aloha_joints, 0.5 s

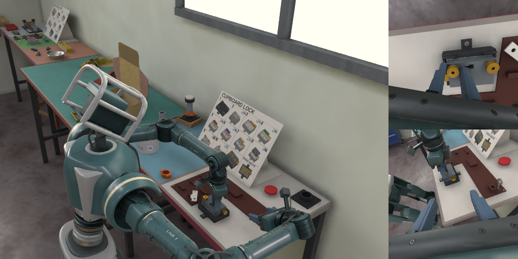R joints 72 82 -65 81 -34 90 -82, 428 -383 196, 9 86 -50, 100 -10 0, 62. L joints 91 -12 -92 70 -88 89 -114, 413 -146 65, 0 0 -100, 26 96 0, 26. Torso joints 406. Base. Camera -264 -1075 1024, 46 75 -48, 86 -51 2
[1.589, -0.202, -1.598, 1.223, -1.544, 1.549, -1.983, 0.24, 1.261, 1.426, -1.130, 1.408, -0.591, 1.573, -1.433, 0.56, 0.406, 0.000, 0.000, 0.000]

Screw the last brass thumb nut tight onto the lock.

[1.599, -0.203, -1.607, 1.222, -1.529, 1.542, -0.870, 0.24, 1.261, 1.426, -1.130, 1.408, -0.591, 1.573, -1.433, 0.56, 0.406, 0.000, 0.000, 0.000]
